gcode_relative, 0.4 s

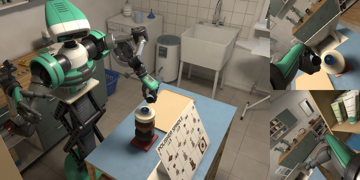R 342 -460 518, 81 49 -32, 51 -86 -3, 96, tips 15 -12 123, 21 106 124, 4 106 125, -13 107 122, -28 104 102. L 527 39 297, 1 0 -100, -100 5 -1, 23, tips 15 -20 124, 15 -72 125, 6 -45 63, -10 -42 56, -22 -42 51. Base. Camera 1017 -836 1076, -45 68 -58, 84 55 -2

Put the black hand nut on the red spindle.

T2 G91 G1 X-4.9 Y-30.4 Z-4.7 A0.0 B0.0 C0.0 S8.0
